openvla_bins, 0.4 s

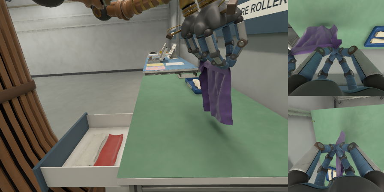R 262 -105 470, 40 88 25, -60 4 80, 3, tips 0 -11 177, 11 1 176, 2 12 177, -11 -2 176. L 266 -170 641, 43 86 28, -58 2 82, 4, tips 0 13 178, 11 -1 177, 0 -11 176, -9 1 175. Base. Camera 1186, -7 -94 -34

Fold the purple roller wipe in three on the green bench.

114 139 133 129 127 131 0 128 128 128 128 128 128 128 128 128 128 128 128 114 139 133 128 127 130 0 128 133 131 136 128 133 128 120 134 120 128 133 128 128 128
